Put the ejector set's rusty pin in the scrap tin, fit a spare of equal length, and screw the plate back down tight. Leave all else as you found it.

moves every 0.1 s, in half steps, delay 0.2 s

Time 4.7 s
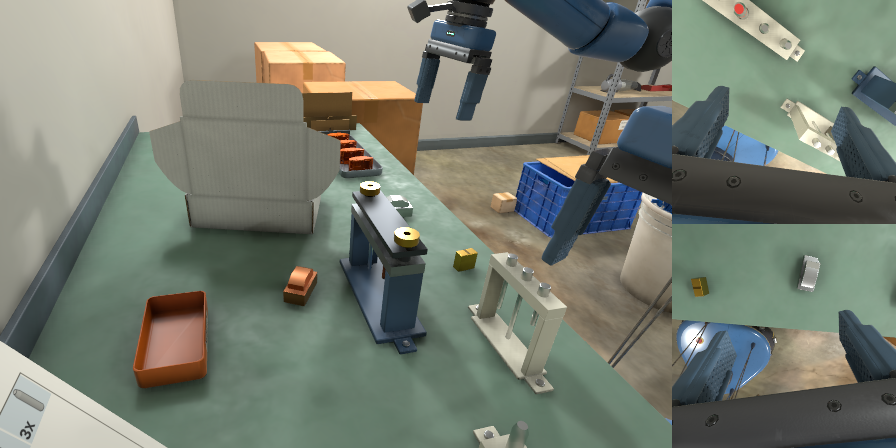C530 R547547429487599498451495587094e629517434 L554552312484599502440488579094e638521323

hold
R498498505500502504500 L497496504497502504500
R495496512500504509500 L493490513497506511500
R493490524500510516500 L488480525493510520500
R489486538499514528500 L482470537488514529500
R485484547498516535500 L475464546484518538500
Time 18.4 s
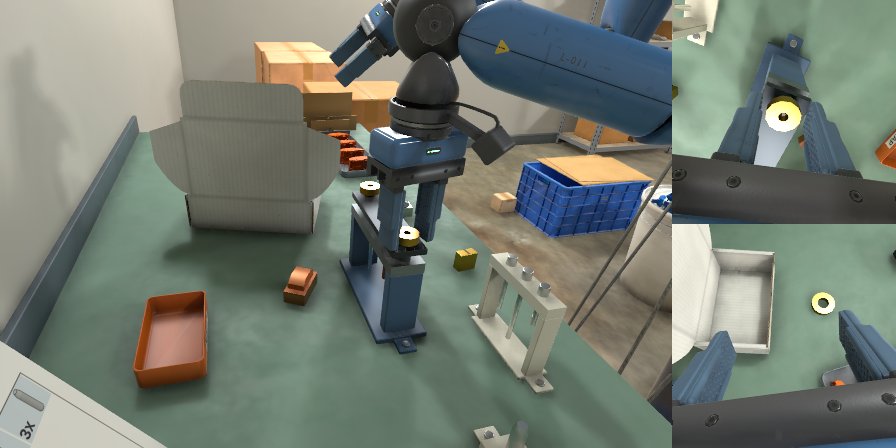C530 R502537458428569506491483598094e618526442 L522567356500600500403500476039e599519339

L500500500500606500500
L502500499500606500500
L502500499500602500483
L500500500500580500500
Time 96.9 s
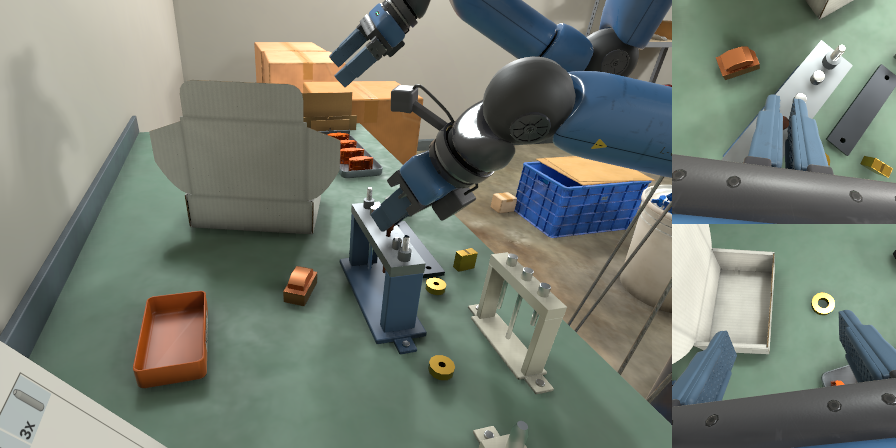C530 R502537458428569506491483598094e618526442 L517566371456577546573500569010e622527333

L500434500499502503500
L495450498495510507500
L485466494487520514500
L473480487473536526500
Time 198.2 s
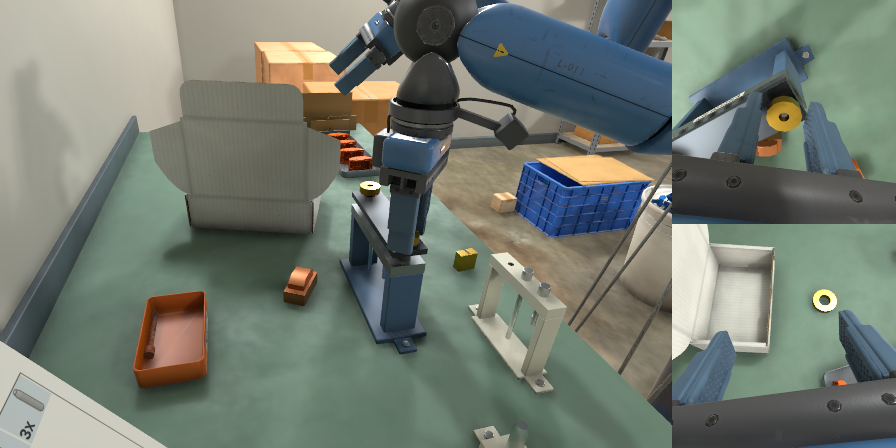C530 R502541458428569506491483598094e618530442 L522567356500600500473500404039e599523339

L500500500500400500500
L500498500500422500500
L502498499500450500500
L502500499500474500500
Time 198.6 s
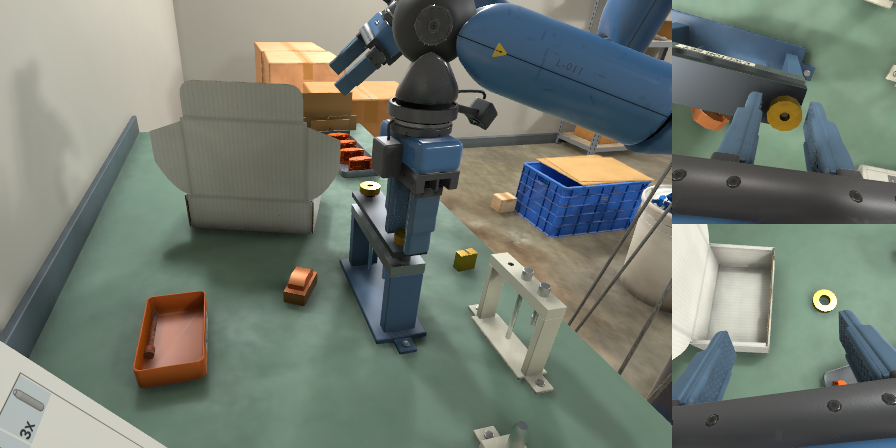C530 R502541458428569506491483598094e618530442 L522567356500600500542500409039e599522340

hold
L500500500
L500498500500500500461
hold
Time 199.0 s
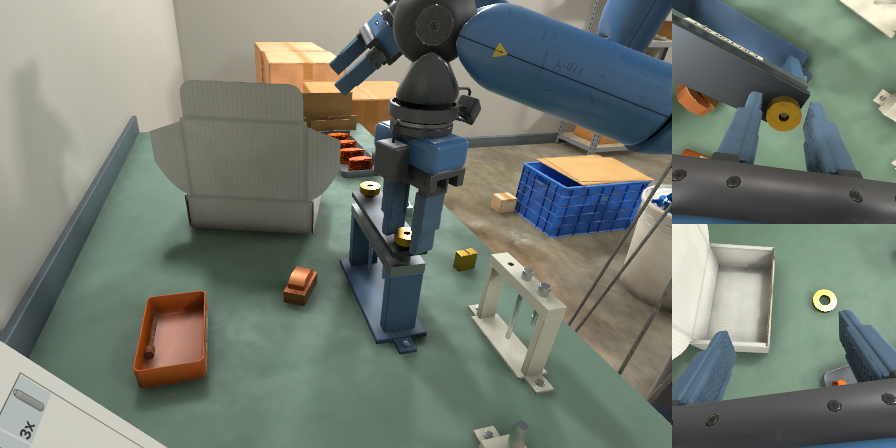C530 R502541458428569506491483598094e618530442 L522567356500600500553500415039e599523339

L500500500
hold
hold
hold
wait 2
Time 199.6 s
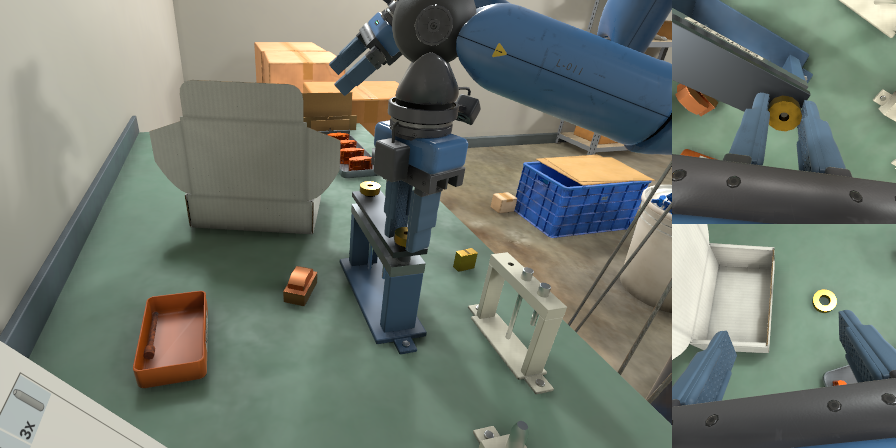C530 R502541458428569506491483598094e618530442 L522567356500600500553500415028e599522340

L500498500500546500500
L500498500500590500500
L500500500500606500500
L500500500500606500500
L500500500500606500500
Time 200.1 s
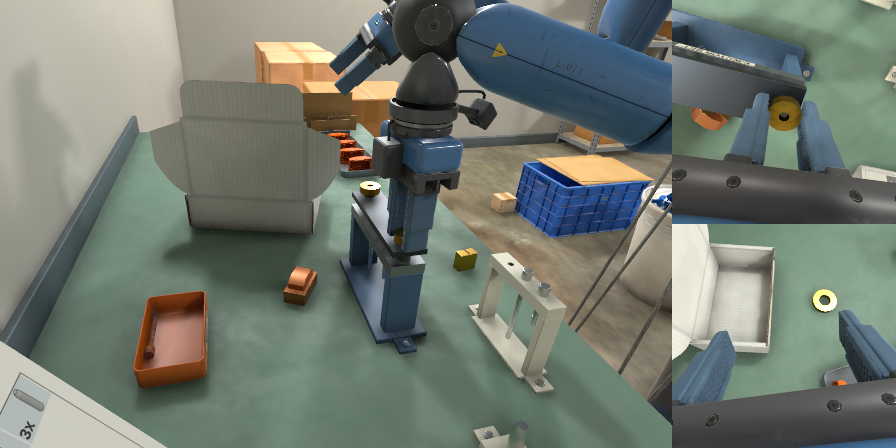C530 R502541458428569506491483598094e618530442 L522567356500600500512500401028e599523340

L500500500500606500500
L500500500500608500500
L500500500500608500500
L500500500500606500500
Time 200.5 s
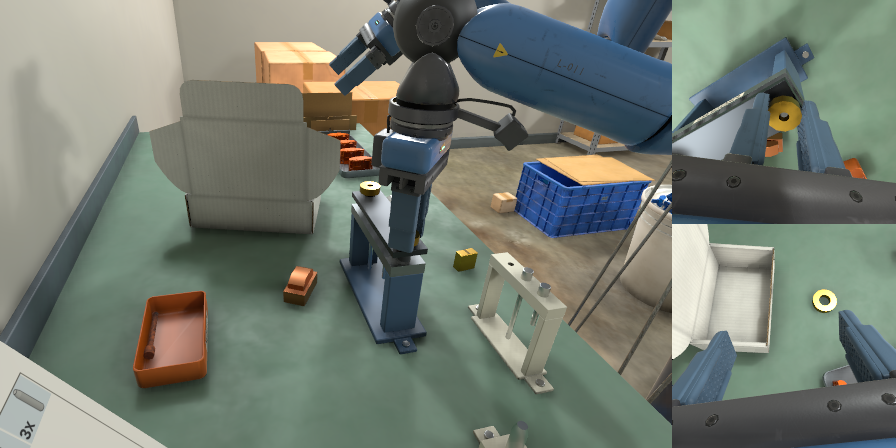C530 R502541458428569506491483598094e618530442 L522567356500600500436500423028e599523339

L500500500500606500500
L500500500500606500500
L500500500499604498500
L500500500499592498500
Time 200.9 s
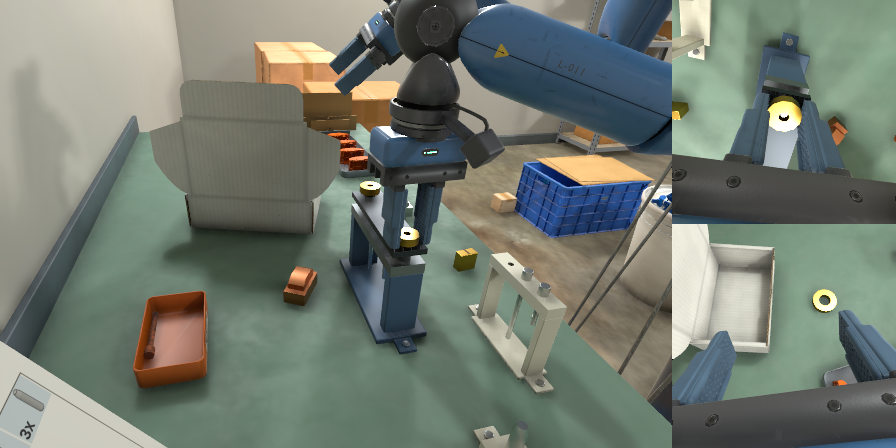C530 R502541458428569506491483598094e618530442 L522567356499600500400499493028e599523339

L500500500500574500500
L500498500500552500500
L500498500500536500500
L500498500500530500500
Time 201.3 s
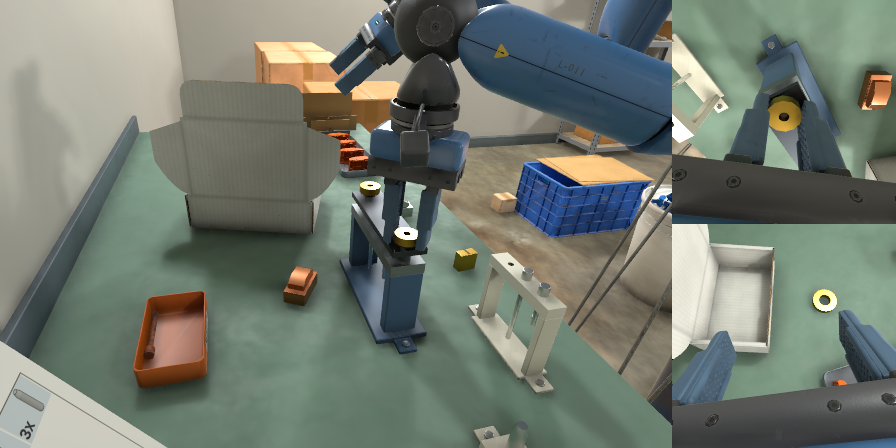C530 R502541458428569506491483598094e618530442 L522568356500600500415500553028e599523339

L500498500500528500500
L500498500500528500500
L500498500500528500500
L500498500500530500500
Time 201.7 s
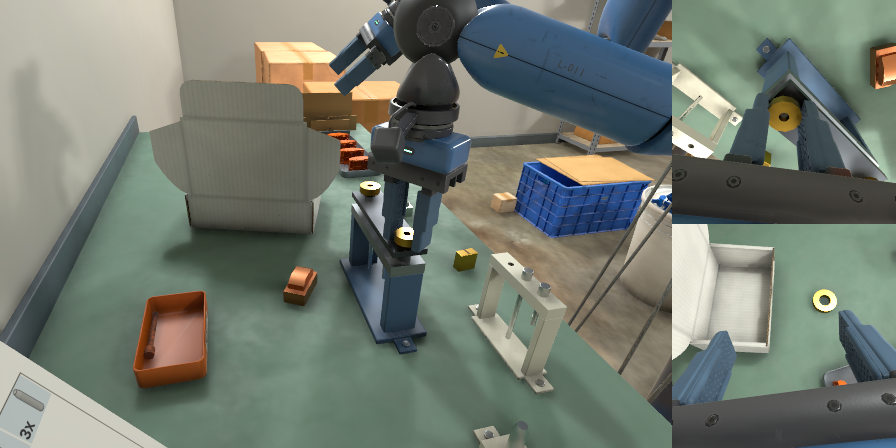C530 R502541458428569506491483598094e618530442 L522568356500600500428500569028e599523339

L500500500500530500500
L500500500500530500500
L500500500500528500510
L500500500500518500500
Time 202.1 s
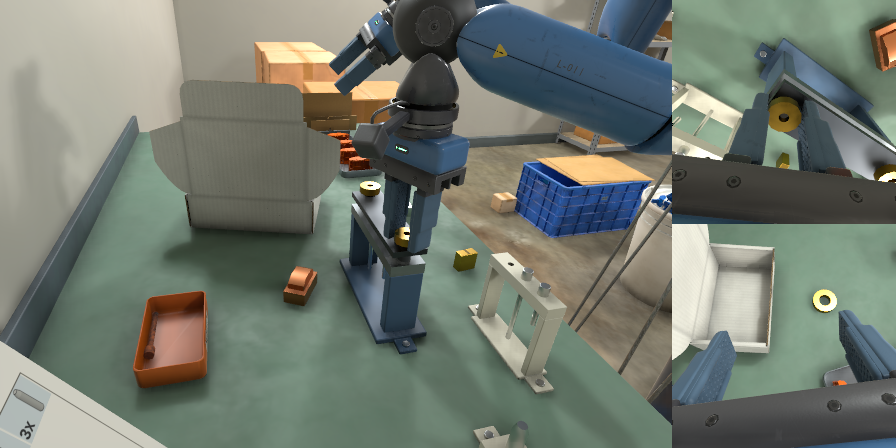C530 R502541458428569506491483598094e618530442 L522568356500600500443500582029e599523339

hold
hold
hold
hold
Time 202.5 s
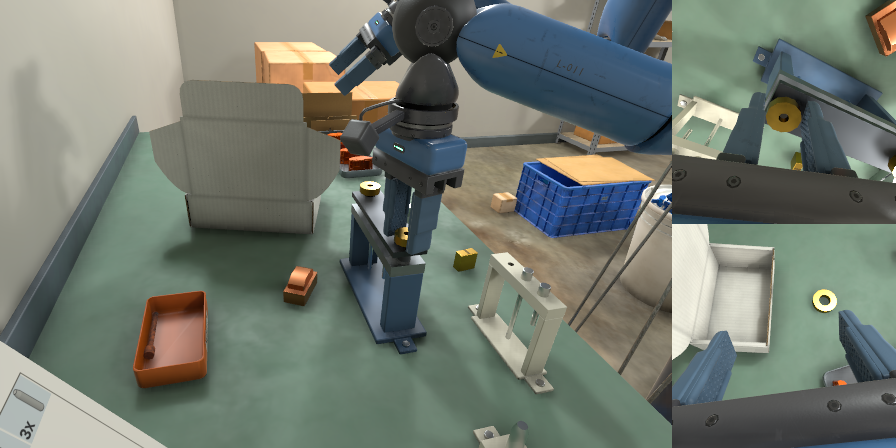C530 R502541458428569506491483598094e618530442 L522568356500600500452500588039e599522339

hold
hold
L503500501
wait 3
L500492500
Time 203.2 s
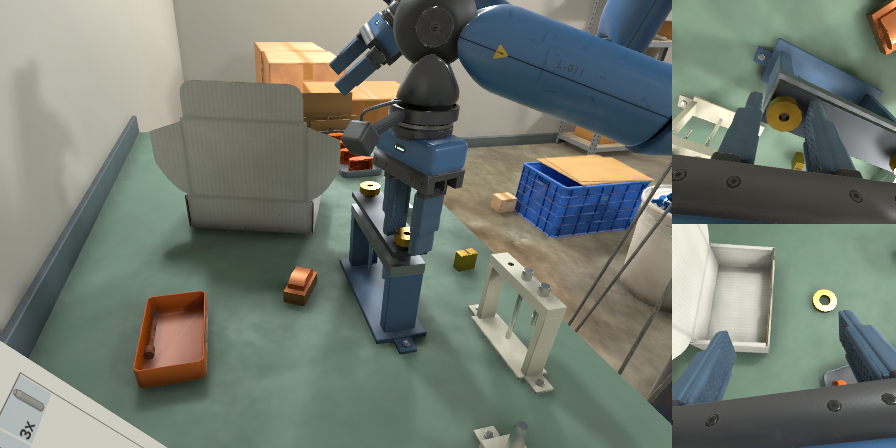C530 R502541458428569506491483598094e618530442 L522568356500600500452500588039e599523339

L499482503
L494474519500502500500
L491472539500506500500
L486478562500508500500
L481486578500510500503
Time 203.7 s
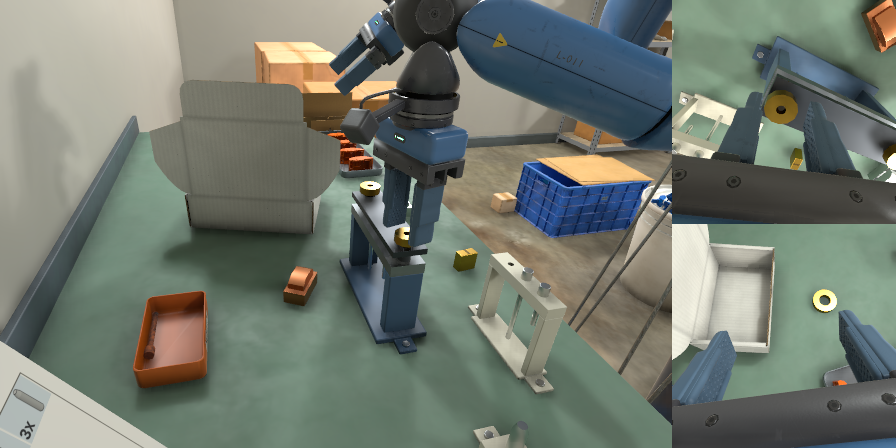C530 R502541458428569506491483598094e618530442 L521564359500600500453500588039e597521341

L479492587500512500500
L479496587500512500504
L479500582500512500500
L482502571502510499500
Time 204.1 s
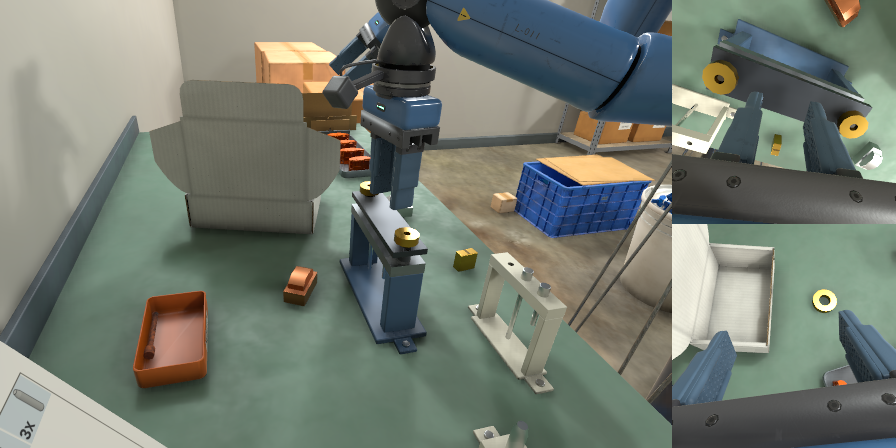C530 R502541458428569506491483598094e618530442 L517561376500600500461500592039e590516350

L490504549502506499500
L495504525501504502500
L498504508
hold
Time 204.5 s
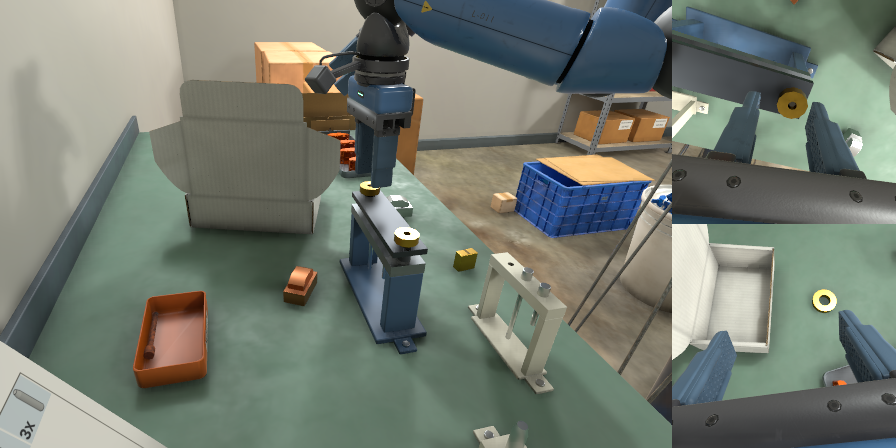C530 R502541458428569506491483598094e618530442 L514562390501600500467500594043e586511356

L500498500
hold
L500500500
L500504500500508500500
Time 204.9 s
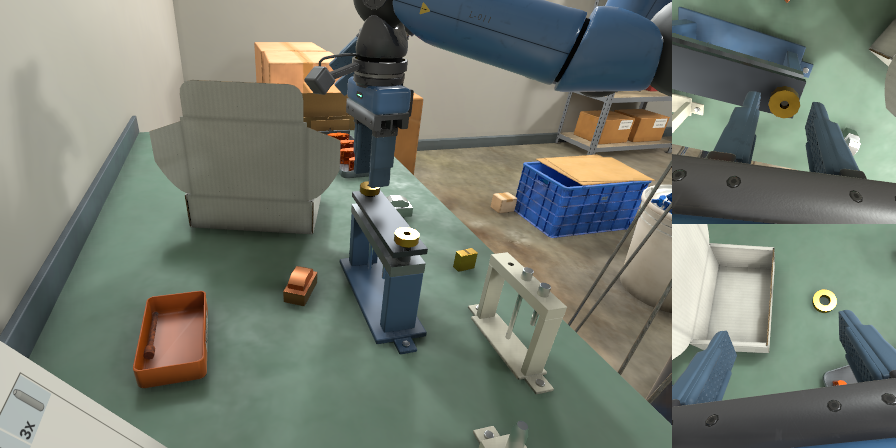C530 R502541458428569506491483598094e618530442 L514562390500600500467500594043e586511356

L500510500500514500497
L502518499500516500500
L502522499500516500500
L500518500
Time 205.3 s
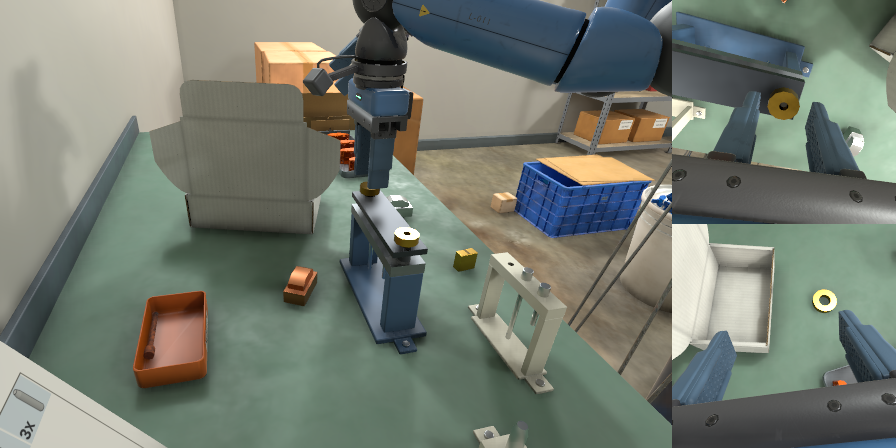C530 R502541458428569506491483598094e618530442 L514564390500600500474500596043e586511356

L500512500
hold
hold
L500500500500500500460
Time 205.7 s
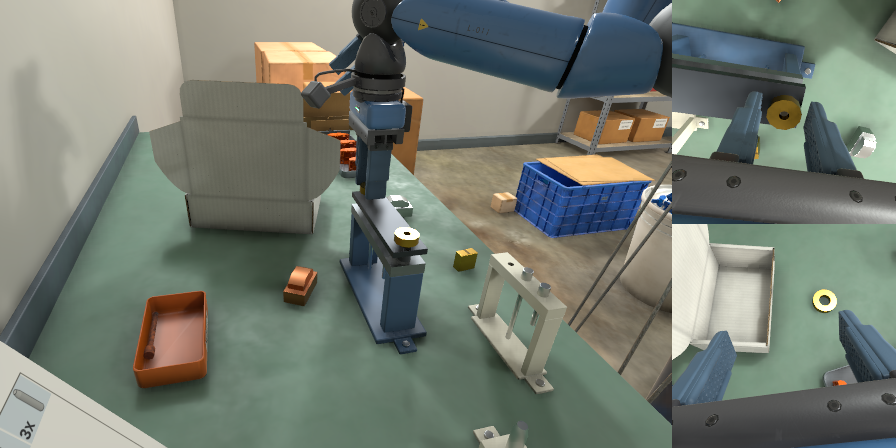C530 R502541458428569506491483598094e618530442 L514567390500600500479500598040e586512356

hold
hold
hold
hold
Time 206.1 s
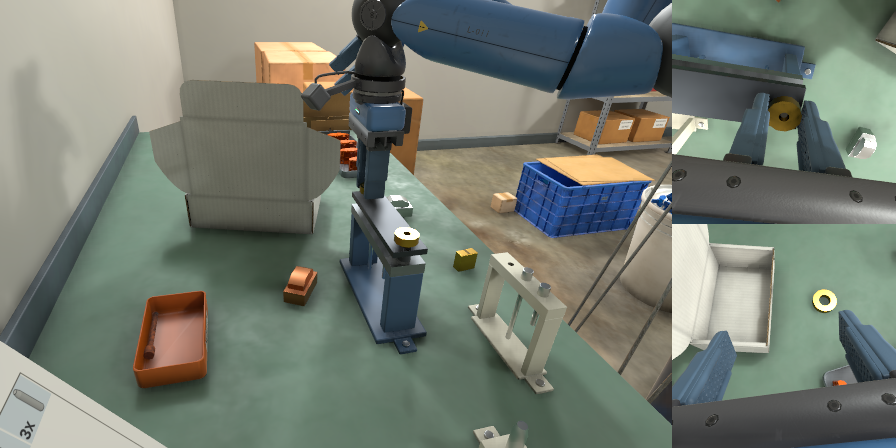C530 R502541458428569506491483598094e618530442 L514567390500600500479500598028e586511356

hold
L500500500500508500500
L500500500500516500500
L500500500500520500500
L500500500500520500500
L500500500500522500500
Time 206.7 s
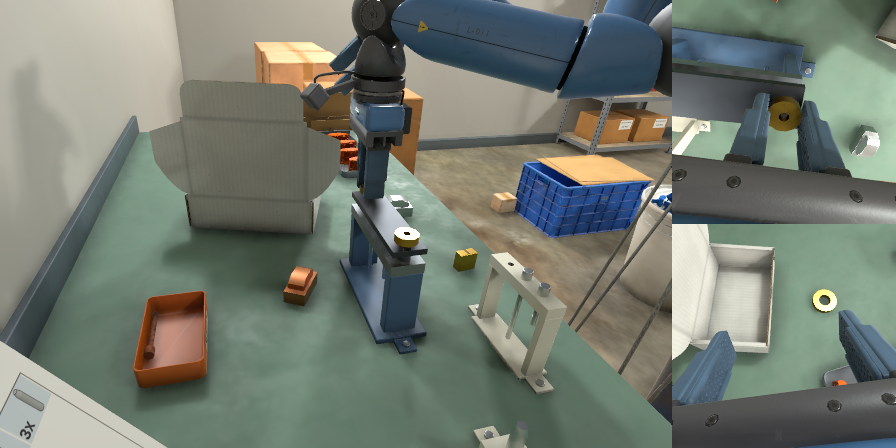C530 R502541458428569506491483598094e618530442 L514567390500600500485500599028e586511356

L502500499500522500500
L502500499500522500500
L502500499500522500500
L500500500500522500500
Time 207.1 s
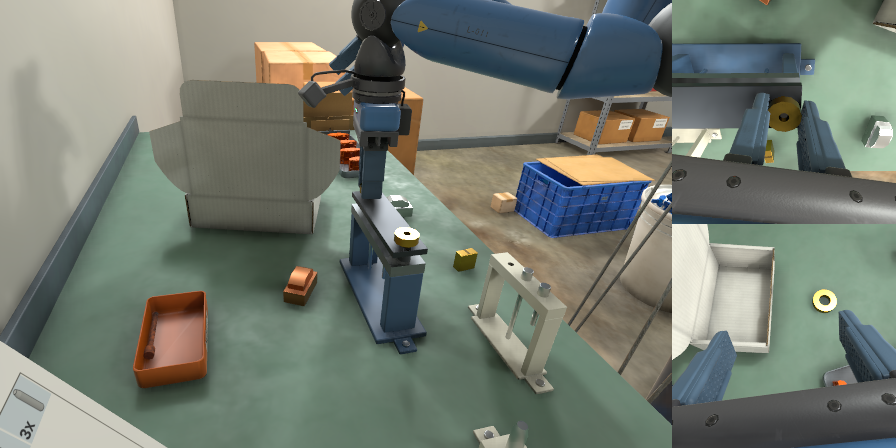C530 R502541458428569506491483598094e618530442 L514567390500600500499500600028e586512356

L500500500500522500500
L500500500500520500500
L500500500500518500510
L500500500500514500500
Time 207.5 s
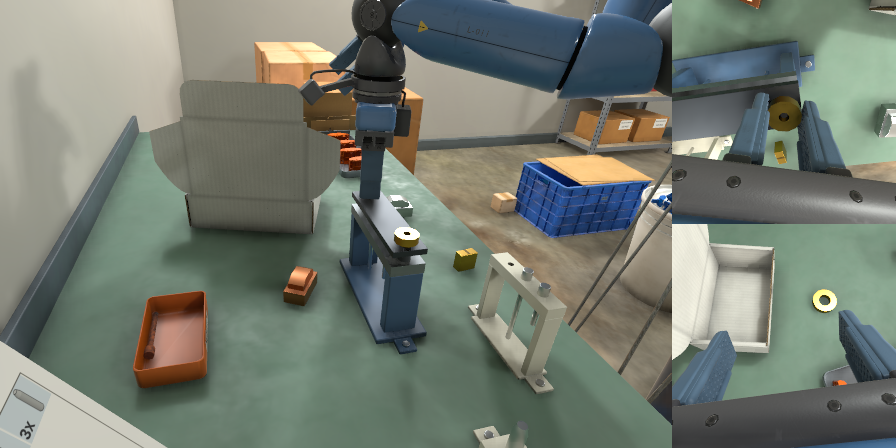C530 R502541458428569506491483598094e618530442 L514567390500600500513500599029e586511356

hold
hold
hold
hold
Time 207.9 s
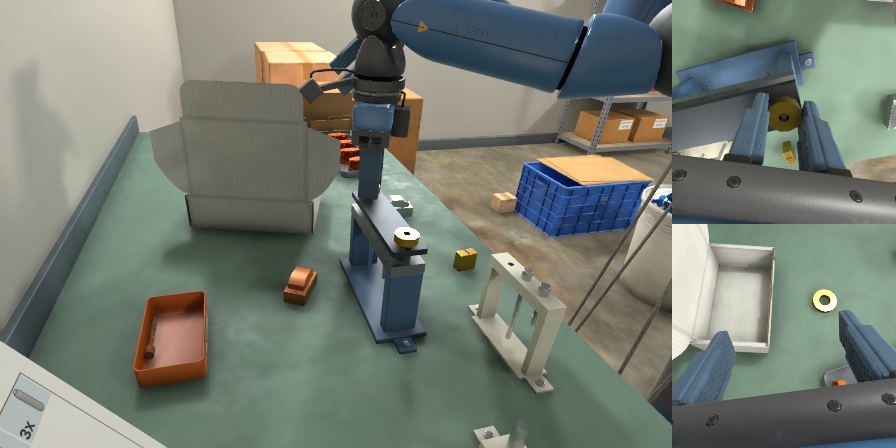C530 R502541458428569506491483598094e618530442 L514568390500600500520500598039e586511356

hold
hold
L502488499
L504478498501500502507
L508468498504500507500
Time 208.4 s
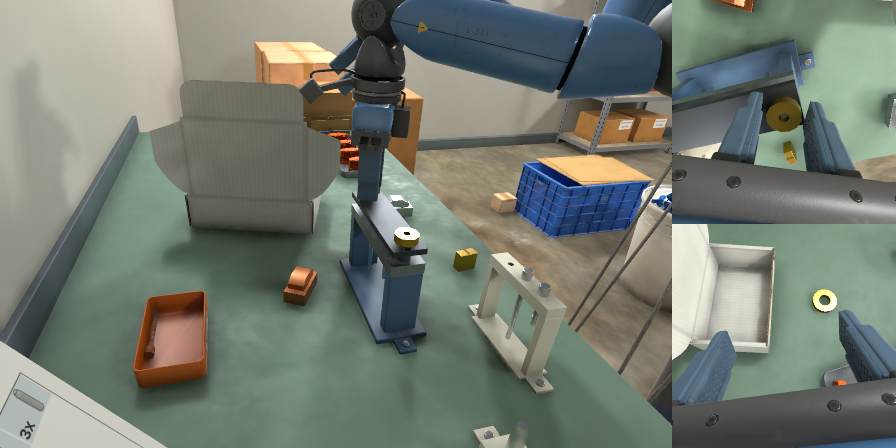C530 R502541458428569506491483598094e618530442 L514566390500600500521500598039e586512356

L517462493506500515522
L527462487512500526500
L538466482516500534537
L543468479519500540500
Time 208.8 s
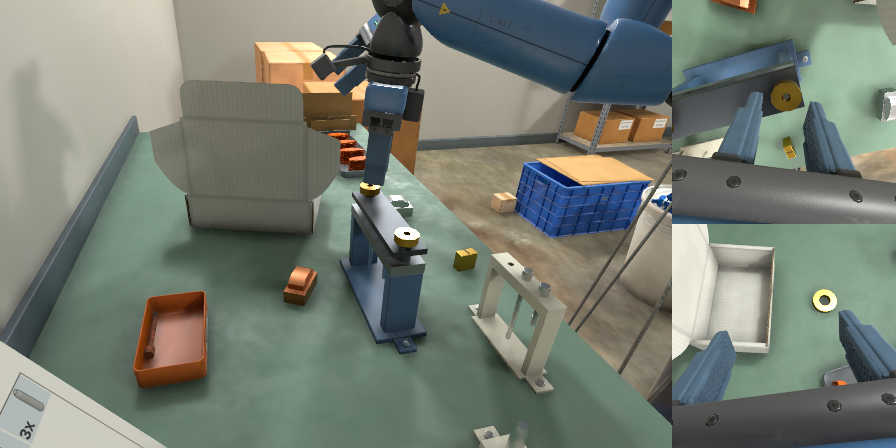C530 R502541458428569506491483598094e618530442 L518558388485599507521496598060e595518352

L542468482519500540522
L541470483517500536500
L537472484516500534505
L526480488513500527500
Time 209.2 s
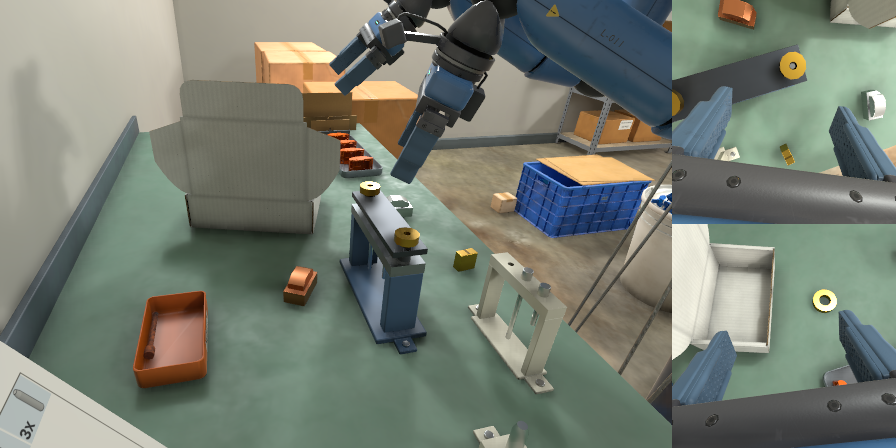C530 R503540458428569506491483598094e618530442 L527552384461590519523489597089e616529341

L516486491507500517500
L507494496502500508500
hold
hold
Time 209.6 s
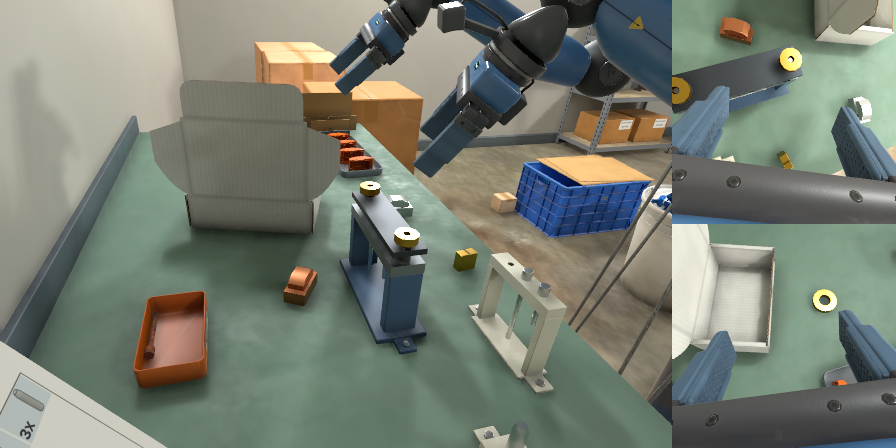C530 R503540458428569506491483598094e618530442 L531549382449582525525487596094e627531336

hold
hold
hold
hold
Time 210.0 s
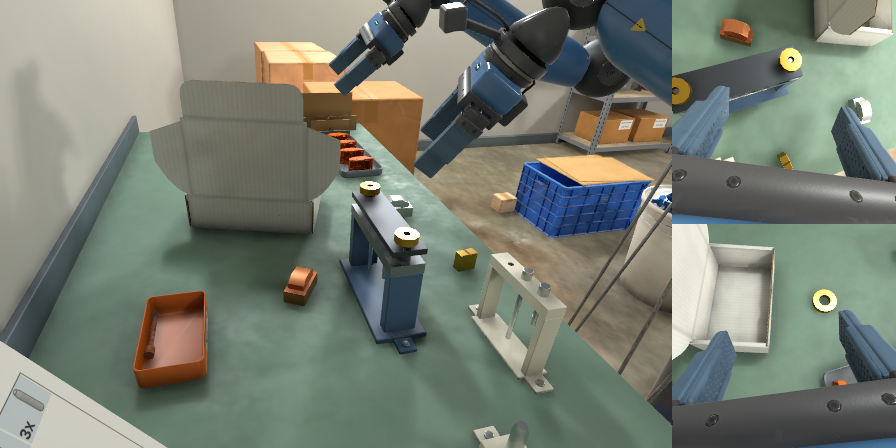C530 R502541458428569506491483598094e618530442 L530549382449582525525487596094e627531336

hold
hold
hold
hold
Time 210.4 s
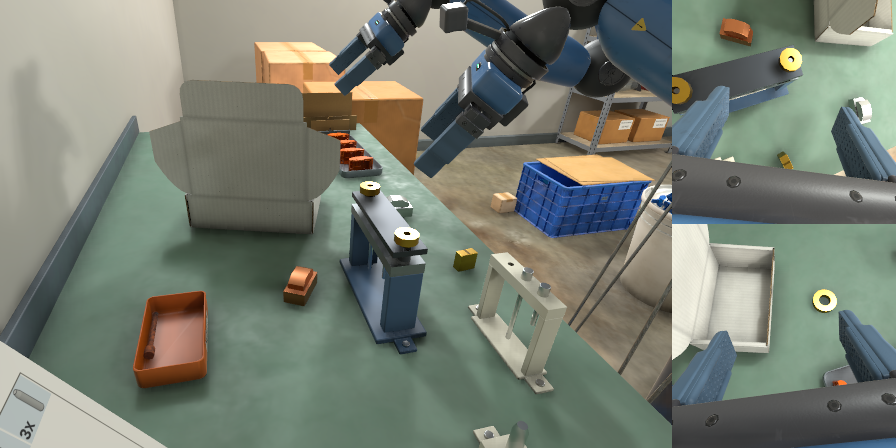C530 R502541458428569506491483598094e618530442 L530549382449582525525487596094e627531336

hold
hold
hold
hold
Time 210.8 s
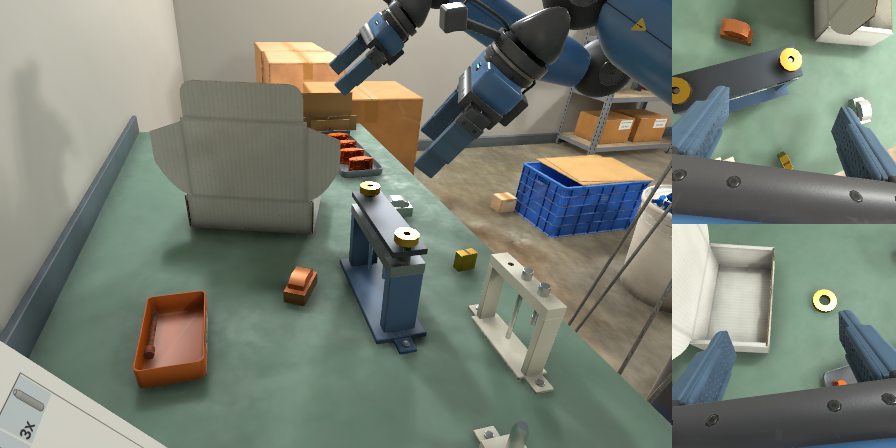C530 R502541458428569506491483598094e618530442 L530549382449582525525487596094e627531336

done
